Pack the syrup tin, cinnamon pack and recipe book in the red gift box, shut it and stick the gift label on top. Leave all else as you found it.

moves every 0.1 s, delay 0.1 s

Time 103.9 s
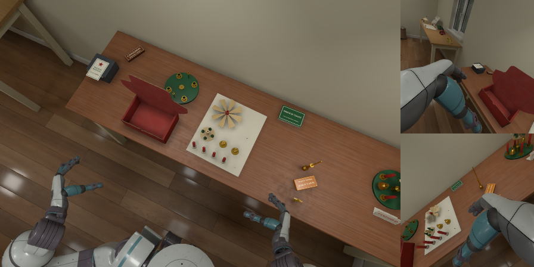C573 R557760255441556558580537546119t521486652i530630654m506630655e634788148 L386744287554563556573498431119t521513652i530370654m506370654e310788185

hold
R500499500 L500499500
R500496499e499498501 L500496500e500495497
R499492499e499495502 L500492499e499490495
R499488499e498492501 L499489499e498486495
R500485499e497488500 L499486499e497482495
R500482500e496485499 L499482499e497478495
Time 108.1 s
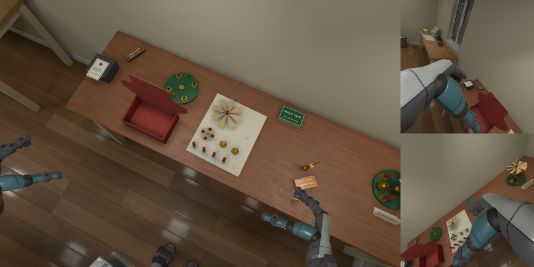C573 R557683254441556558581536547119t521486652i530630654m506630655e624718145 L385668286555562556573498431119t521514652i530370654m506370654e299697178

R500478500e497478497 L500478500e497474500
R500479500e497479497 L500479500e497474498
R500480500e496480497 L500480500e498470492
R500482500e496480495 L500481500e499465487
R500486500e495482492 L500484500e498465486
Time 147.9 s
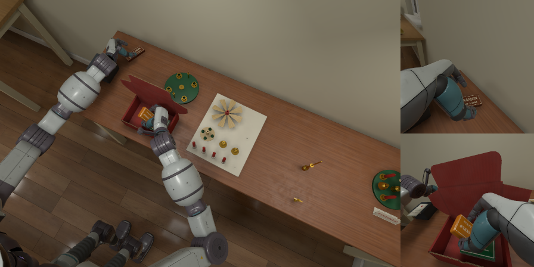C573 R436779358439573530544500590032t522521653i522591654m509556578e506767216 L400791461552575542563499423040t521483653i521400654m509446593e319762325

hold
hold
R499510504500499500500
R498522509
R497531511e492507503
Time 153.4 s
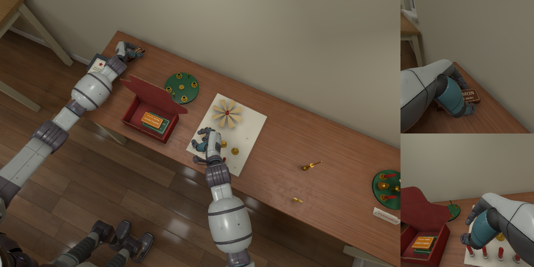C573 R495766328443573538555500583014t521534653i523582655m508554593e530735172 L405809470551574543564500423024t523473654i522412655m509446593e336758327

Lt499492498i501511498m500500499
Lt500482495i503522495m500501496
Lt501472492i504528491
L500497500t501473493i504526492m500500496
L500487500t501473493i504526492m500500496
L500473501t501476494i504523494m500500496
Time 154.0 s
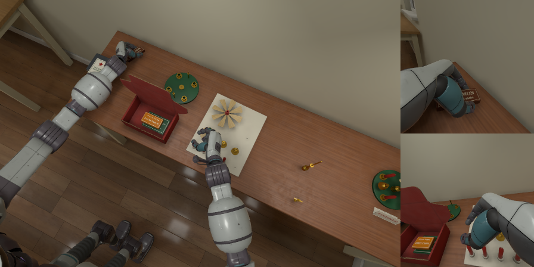C573 R495767328443573538555500583014t521534653i523582655m508554593e530735172 L405809470551575543564500423020t522471653i523416654m509446588e336758327

L500464500t501484496i502516496m500500496e488494505
L498460493500502500500t501490498i502510498m500500496e479497503
L496458481500506500500t501489498i501511498m500500496e467504498
L495460469500510500500t501486497i502513497m500500496e458509493
L495464460500512500500t501484497i502515496m500499497e452510490
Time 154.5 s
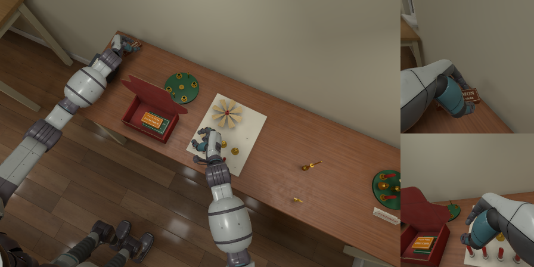C573 R495766328443573538555500583014t521534653i523582655m508554593e530735172 L404791467553574541562500421021t522472653i523415655m509446582e327758328

L494469455500514500500t502483497i503517496e450508489
L495470453499515500500t502481496i503519495m500498499e451504490
L495469454499515500500t502479495i503521495e454499491
L495470454499515500500i503520495e457496492
L495469454499515499500e458493492
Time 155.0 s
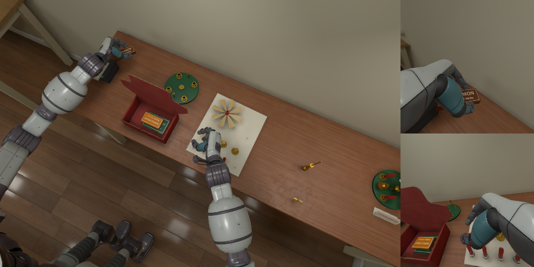C573 R495766328443573538555500583014t521534653i523582655m508554593e530735172 L402774444560575529542501409021t522471653i523416655m509444579e303761323

L495470453499515499500t502481496i502519495e460490493
L495469453499515500500e462488494
L495469454499515500500t502483496i502517495e464486495
L495469454499515500500e466485495
L496469454499515500500i502516496e468483495
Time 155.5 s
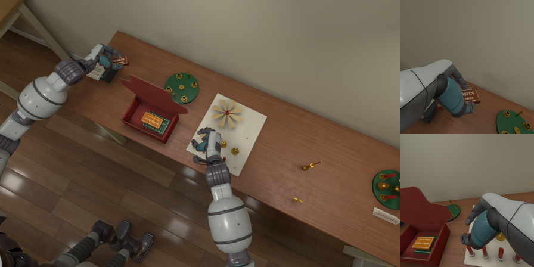C573 R495767328443573538555500583014t521534653i523582655m508554593e530735172 L400758419565575513519501402021t522471653i523416655m509444579e283756319

L496470453499515500500t502482496i503517496e470482496
L496470454499515500500t502480495i503519495
L500477453499516500500
L506487453499517500500
L515505457499515500500
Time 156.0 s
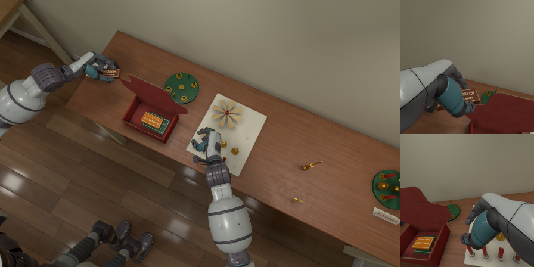C573 R495766328443573538555500583014t521534653i523582655m508554593e530735172 L399742394566575496494501400021t522471653i523415655m509444579e268748317

L523523466499512499500
L528537473499510499500
L530542478499509500500t502484497i502516496
L530543480499509500500t501490498i501510498
L530543480500508499500t501492499i501508499e515519494
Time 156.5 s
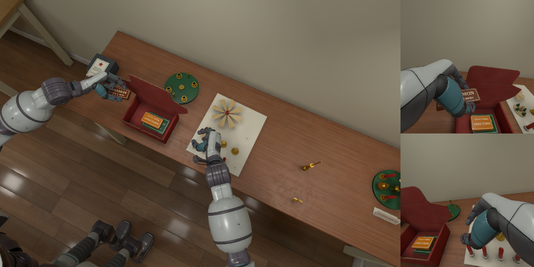C573 R495767328443573538555500583014t521534653i523582655m508554593e530735172 L410755376564575482473500404021t523471653i523415655m509444579e270755314

L529542480500508499500t501491498i501509498
L527540481500507500500
L524534484500506500500t501489498i501512497
L518526487500505500500t501490498i501510498
L511516492t501489498i501511498
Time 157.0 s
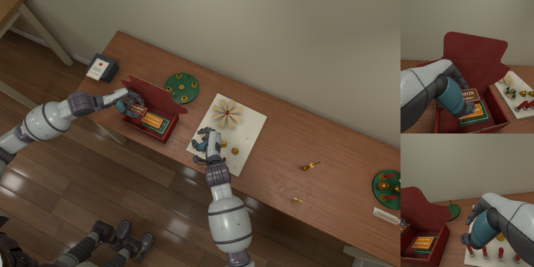C573 R495766328443573538555500583014t521534653i523582655m508554593e530735172 L425776366561575473459500409022t523472653i522415655m509444579e279764311

L504507497t501488498
L501502499t501490499i501510498
hold
hold
L508511500t501491498i501509498
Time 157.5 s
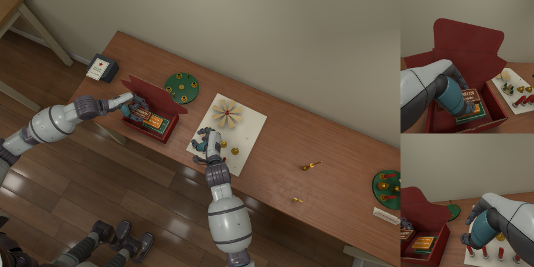C573 R495766328443573538555500583014t521534653i523582655m508554593e530735172 L428780363560574471457500410022t523472653i522415655m509444579e281766310

L516522499500501500500
L520531498
L519532499
L512530500t501490498i501510498
L506523500t501487498i502512497
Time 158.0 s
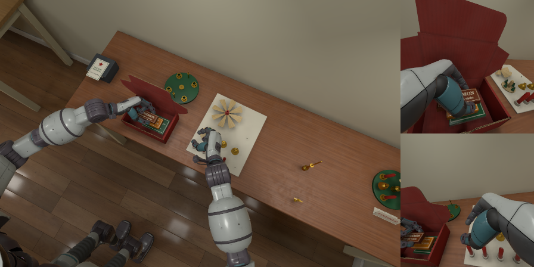C573 R495767328443573538555500583014t521534653i523582655m508554593e530735172 L435792363560575470456499410022t523472653i522415655m509444579e287771308

L501517500t501485497i502514496
L500513499t501491498i501509498
L500508500t501490498
Li501510498
Lt500489498i501511498
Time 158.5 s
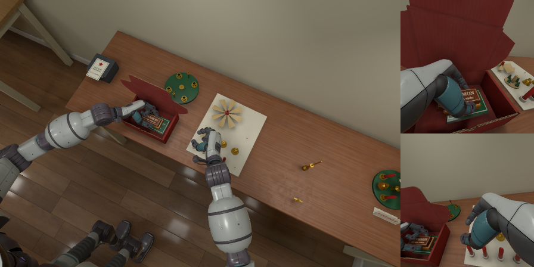C573 R495766328443573538555500583014t521534653i523582655m508554593e530735172 L436800363560574471456500410022t523472653i523415655m509444579e289775305

hold
Lt500491499i501508499
Lt500497500i500503500
Lt500501500i500500499
Li500499500
Lt500501500
Li500499500
Lt500503500i500497500
Lt500505499i499494499m500501504
Lt499504500i499495500m500502508
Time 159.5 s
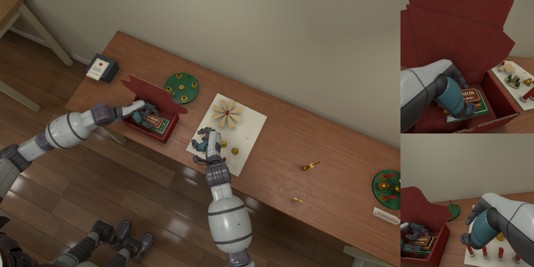C573 R495767328443573538555500583014t521534653i523582655m508554593e530735172 L436800363560575471456500410028t523476653i522411655m509444579e289775305

Lt499501500m500502509
R498501501 L500498500t499499500m500500509
R487504503500499500500 L498488501e497494505
R474508505500498500500 L496476501m500499504e494490508
R461513508500497500500 L491465500e490487509
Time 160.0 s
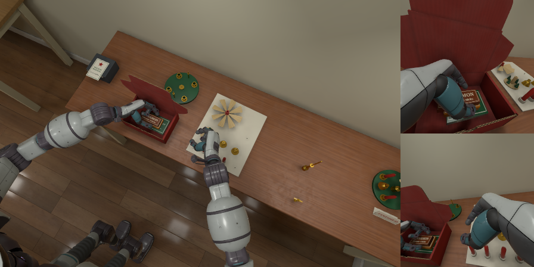C573 R491768329443573537554500584014t521534653i523582655m508554593e530736173 L436797363560574471457500410031t522478653i522407655m509446591e289774306

R452516510500497500500 L486460498t499499500i500503500e486485508
R447516511500497499500 L483455499t500495500i501506500e484482509
R447516511500496499500 L483451499t500492500i501506500e485481511
R446517511500496500500 L486450502500500499500t500496500i501506500e488480514
R447517511500496500500 L490449504499501499500t499497500i500505500e493480516
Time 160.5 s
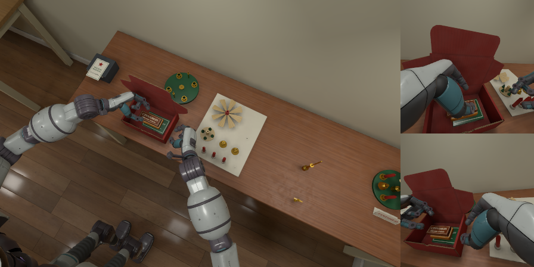C573 R466776334441574533549500587014t521534653i523582655m508554593e524749183 L429774363560574471457500410023t522472653i522413655m509445592e282766311

R449516511500497499500 L492447507499501499500t500497500i500503500e497479517
R453515510500497499500 L491447507
R462512507499497500500 L491449506t500501500i500501500
R473508505 L492448506500500499500t500497499i501505499m500500499
R486504503 L493448507t500499500i500501500m500500501
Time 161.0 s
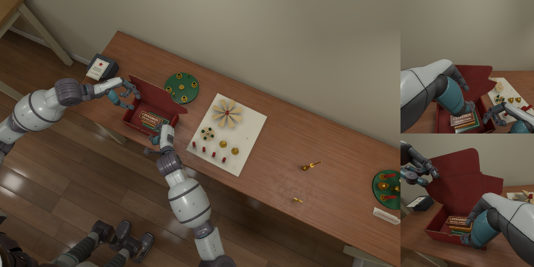C573 R442783339440574529544500590014t521534653i523582655m508554593e513764196 L424747366561573471457500410019t521470653i523417655m509445592e280755319

L493451511499501499500t500499500
L497461521499501499500t500497500i500502500m500500499
L502474532499500499500t500499500i500499500m499500500
L507491538499500499500i500498500
L509503538500500499500m500500501
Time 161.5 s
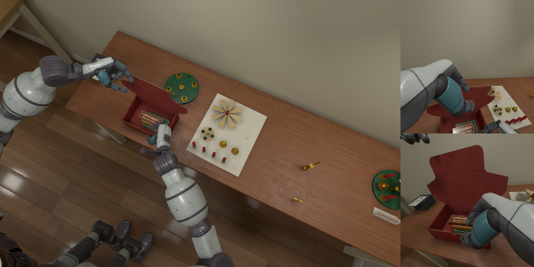C573 R440784339440574529544500590014t521534653i523582655m508554593e511766197 L422727374563572470457500410014t522467653i523419655m509445592e284746327

L509509532
L506507524
L503504512500499499500
L501501504
L500500500
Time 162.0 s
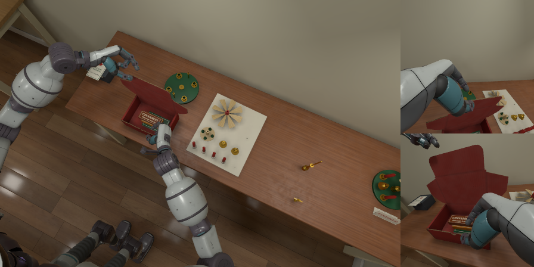C573 R440784340440574529544500590014t521534653i523582655m508554593e511766197 L426729389563571469456500410016t522467653i523417655m509445593e292745330

hold
hold
hold
R497508502 L504508498
R493516503 L509516496e502505498
R490521504 L512521495
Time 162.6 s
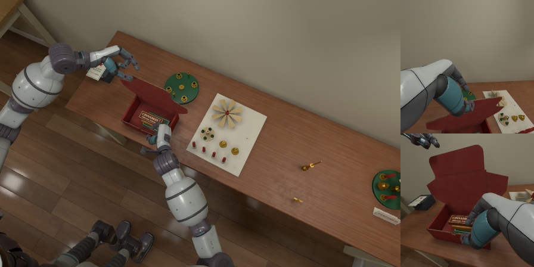C573 R439785340440574529544500590014t521534653i523582655m508554593e511766198 L427730389564571470457500410016t522467653i523417655m509445593e292746330

R491520506 L512519496499500500500
R492518505 L511518496
R493515504e494505502 L509515497
R495509502 L505509498
hold
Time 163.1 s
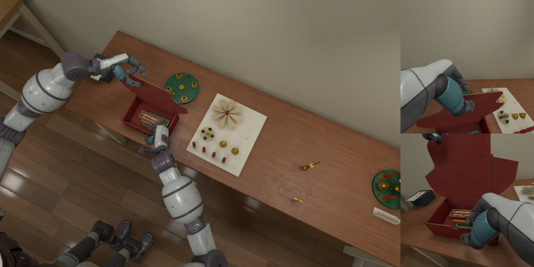C573 R435795342439574529544500590014t521534653i523582655m508554592e506771199 L432740387563571469457499410016t522467653i523417655m509445593e295750329

hold
R499503499500500500500t500502500i500499500 Lt500499500i500502500
Rt500506500i500496500 Lt499496500i500505500
hold
Rt500505500i500495500 Lt500496500i501505500
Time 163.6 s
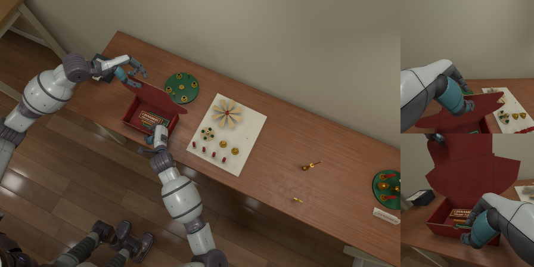C573 R435795342440574529544500590011t521536653i523581655m508554592e506771199 L433741386564571469457499410014t522466653i523418655m509445593e295750328

Rt500504500i500495500 L500500500t500497500i500505500
Rt500504500i500495500 Lt500497500i500505500
Rt500504500i501495500 Lt500497500i500505500
Rt500504500i501495500 Lt500497500i501505500
Rt500499500i501495500 Lt500497500i501505500
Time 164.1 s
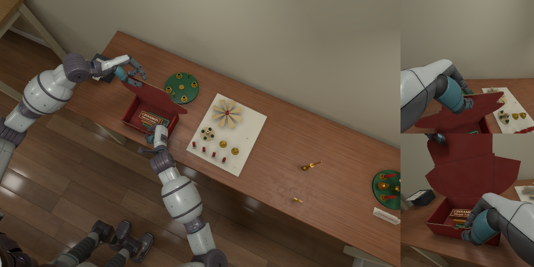C573 R435795342440574529544500590001t521543653i524573655m508554592e506771199 L433741386564571469457499410005t521461653i524426655m509445593e295750328

Ri500495500 Lt500496500i501505500
Ri500495500 Lt500502500i500505500
Rt500506499i500497499m500500501 Lt500498499i500503499
Rt501516496i502489495m500500498 Lt501489497i502510496m500501497
Rt503525492i504480491m500500496 Lt503477493i504520491m500501496
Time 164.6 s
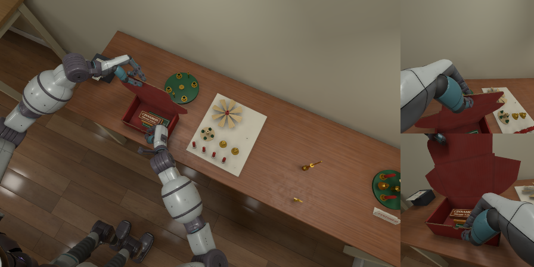C573 R435795342440574529544500590000t521542653i525566655m508554592e506771199 L433741386563571469457499410000t521460653i525434655m509445593e295750328

Rt504530488i505476488 Lt503471489i504524488
Rm500500496 Lm500501496
Rm500500496 Lm500500496
Ri504478489m500500496 L500499499504500498500
Rm500500496 L499499498508500496500m500500496
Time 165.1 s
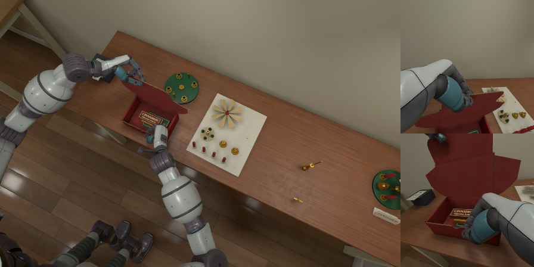C573 R434795342440574529543500590000t521546653i525563653m508555586e506771199 L433741386563571468456499410000t521456652i527439653m508444590e295750328

Rm500500496 L498500497509499495500m500500496
L498500498510499495500
Rm501500497 L498500497513499493500t504472489i502521490m500500496
L498500496515499492500
L497501495517499491500i503521489m500500497
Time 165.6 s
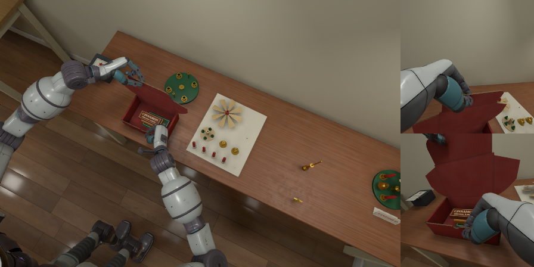C573 R434795342440574530544500590000t521546653i525563653m509555581e505771199 L432741385568570481457518412000t522456652i527439653m508443585e290754324

L497502494517500490500i503522489m500500497
L496503493517500490500
L495504492517500491500t503474490m500501497
L495505490518500491500
Rm500500499 L494507489518499491500i505525488m500501498
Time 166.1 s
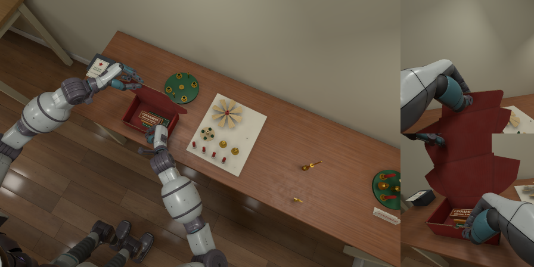C573 R434795342439574530544500590000t521546653i525563653m509555580e505771199 L431741383578563499461547421000t522455652i525437654m508443581e284764313

L493510488517499491500
L493512487517500491500
L494516489518500491500
L494519490517500492500t501477491i506527486
L495523491516500492500
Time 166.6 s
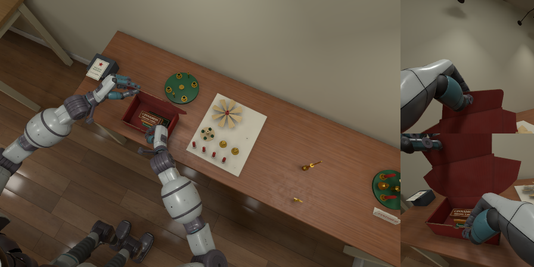C573 R434795342440574530544500590000t521547653i525563653m509555579e505771199 L428743376587545519473577443000t524453652i525435655m509444579e279774299

L496526494515500493500t501477490i505526487
L497527496515500493500
L497524498514500493500
L498523499513500494500
L499523501511501495500
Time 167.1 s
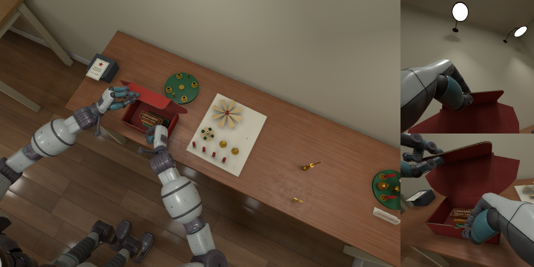C573 R434795342440574530544500590000t521547653i525563653m509555579e505771199 L426752372592526529484593467000t523453652i526436654m509444578e278780291

L500522503509501496500
L501520505507500497500t504475490i504523489
L501517506504500498500
L501514506502500500500
L501510505
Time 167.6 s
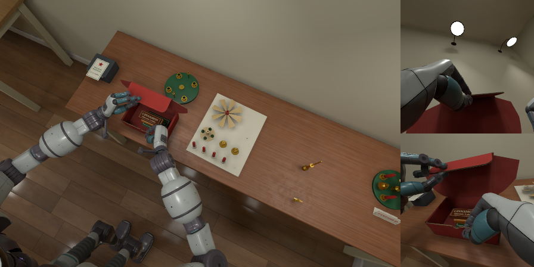C573 R434795342440574530544500590000t521547653i525563653m509555579e505771199 L426760372594513532492598483000t521454652i526437654m509444578e281782291

hold
hold
Lt507474489
Rt503521492i503482492 Lt505480493i503517493
Rt501507498i501494498 Lt502493498i501506498
Rt499500500i499500500 Lt500501500i500499500
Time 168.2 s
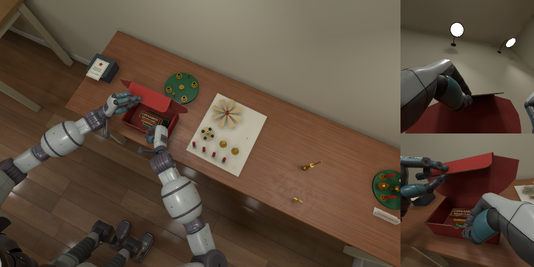C573 R435795342440574530544500590000t522546653i529563654m509555579e505771199 L427761373594512532493598484000t520454652i525436654m509444578e281782291

Rt499499500i497500500
Ri499500500
Rt500499499i500500499 Lt500501500i500501499
Rt500497500i499502499 Lt501503500i500499499
Rt499493500i498509499m500499504 Lt501507500i499492499m500502503
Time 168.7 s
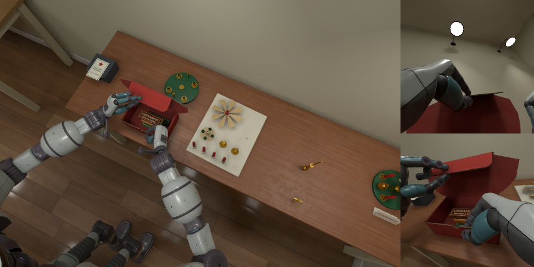C573 R434796342440574529544500590000t521544653i525566654m509555579e505771199 L427762373594513532492598484000t520456652i525432654m509444578e281781291

Rt500493500i498513500m500499508 Li498489500m500501504
Rt500496500i498510501m499500506 Lt501504501i498489500m500501509
R501498500i499505501m499500503 L499500500499500500500i498492500m500499506
R506489498t500497501i499504501m499500504 L493492497495499502500t500504501i498492500m500500505
R513477495t500496500i499504500m500500504 L488482493490499505500i499497500m500500505
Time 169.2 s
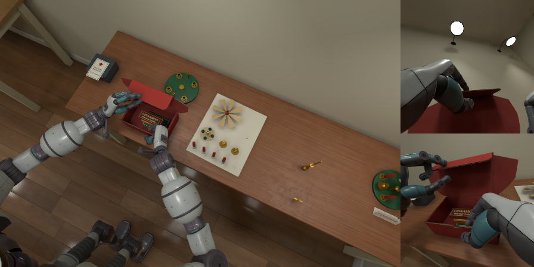C573 R435795342440574529544500590009t521537653i523578654m508554586e506771199 L426762373594514532491598482012t521463653i523417654m509445587e281781291

R523467489t500497500 L484475491486497508500t500503500m500500506
R532466484m500500503 L482475491485495509500i500503501m500500506
R542470483m500500503 L480477493485494510500m500500503
R549479484e530463474 L479478497486493511500i500503500m500501500
R554487491m500500502 L477480501486494511500
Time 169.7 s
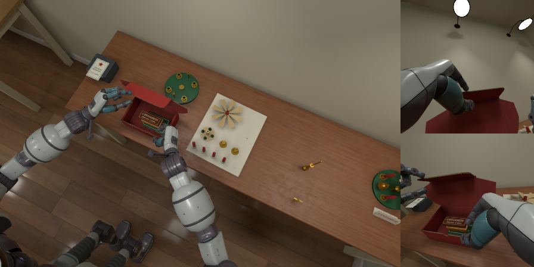C573 R451779335440574530544500590014t521534653i523582654m509554591e516760192 L417751369587537532479588457015t521466653i523416655m509445594e272782283

R557493499500499501500 L474482504485495511500m500500499
R557496505500499502500 L472486512485496510500
R556497510500500502500 L471492520485498508500e473470522
R552494520 L468498530484500506500
R545490529501500501500 L464501539483502505500
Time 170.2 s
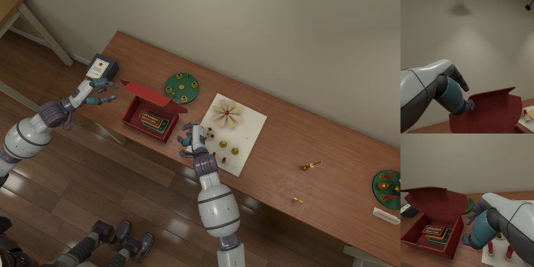C573 R480776336438573529543500590014t521534653i523582654m509554593e526745184 L402744375577559525469569434014t521466653i523417655m509446593e265776285

R529486538501500502500 L464505543482502505500
R516484541 L467508542482502505500
R507485536501501501500e496501534 L476512536482502505500e488460525
R503489526 L486516531482501505500e503479522
R501495513 L498522524482501505500
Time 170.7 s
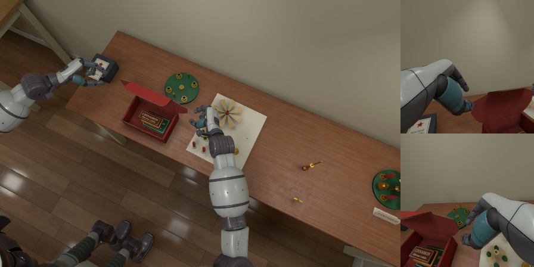C573 R491769354436571530543500590014t521534653i523582654m509554593e526744199 L387748393573569504463544419014t521466653i523417655m509446593e249748301

R500498505 L505525521482502505500
L511529519482502505500
L514532518483502506500
L514529515485501505500
L511522511488501504500
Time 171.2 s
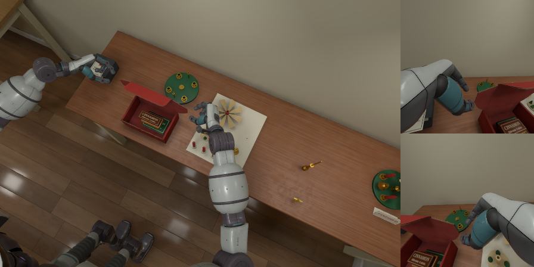C573 R492767357436571531544500590014t521534653i523582654m509554593e525744203 L390763404566571475457509410014t521466653i523417655m509446593e262748313

L506512506
L502504501498500501500
L500501500500499501500
hold
L500500500
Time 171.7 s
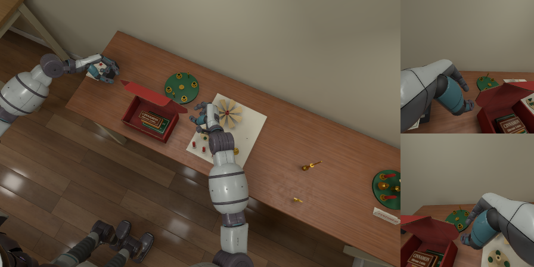C573 R492767357436571531544500590014t521534653i523582654m509554593e525744203 L392768406563571469456500410014t521466653i523417655m509446593e269750317

R499501501 L501500499
R492500504 L508501496
R484500508 L517501492
R479500511 L523501490
R478500512500499500500 L524501489
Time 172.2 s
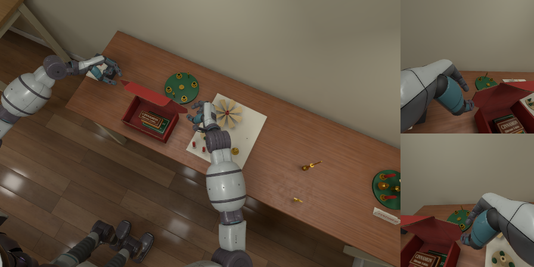C573 R487767359436571531544500590014t521534653i523582654m509554593e524745205 L397768403563571469457500410014t521466653i523417655m509446593e270751317

R480500511 L521502490500499500500
R483500509 L517502492
R490500505 L510500495
hold
hold
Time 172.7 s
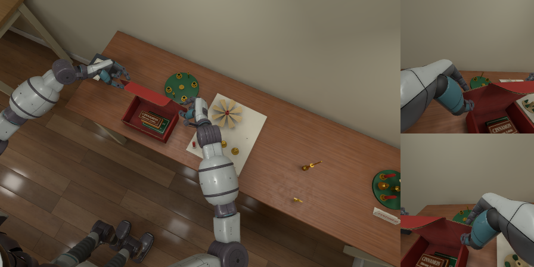C573 R479768364436571530543500590014t521534653i523582654m509554593e521748211 L405769399564571470457500410014t521466653i523417655m509446593e275753318

Rt500501500 L500500500t500498500i500502500
R500500500t500504500i500497500 Lt500495500i500505500
Lt500495500
Rt500504500i500497500 Lt500495500i501505500
Rt500503500i500496500 Lt500495500i501505500
Rt500503500 Lt500495500i501505500
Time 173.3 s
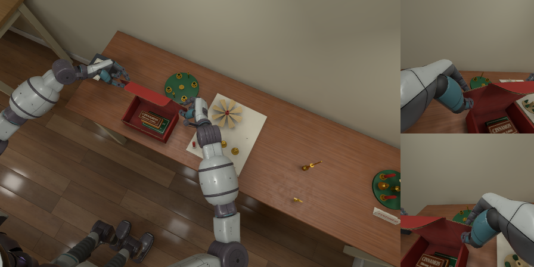C573 R479768364436571530543500590008t521538653i523579655m509554593e521748211 L405769399564571470457500410006t521460653i524423655m509446593e275753318

Rt500503500i500496500 Lt500495500i500505500
Rt500503500i500496500 Lt500495500i500505500
Rt500503500i500496500 Lt500495500i500505500
Rt500503500i500496500 Lt500495500i501505500
Rt500503500i501496500 Lt500495500i501505500
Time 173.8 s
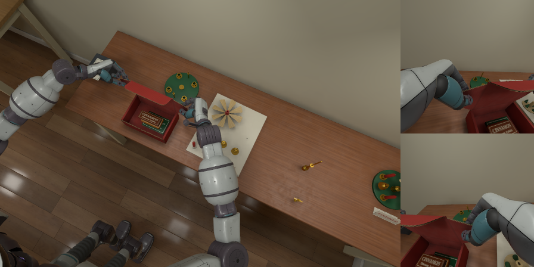C573 R479767364436571531543500590001t521542653i524574655m509554593e521748211 L405769399564571470457500410000t521454654i524430655m509446593e275753318

Rt500504500i501496500 Lt500497499i500503499
Ri501496500 Lt501492497i501508497m500500497
Rt500504500i500496500 Lt501487494i502513494m500501496
Rt500504500i500496500 Lt501487495i502513495m500500496
Rt500502499i500498499 L500500500t501486495i502514495m500500496
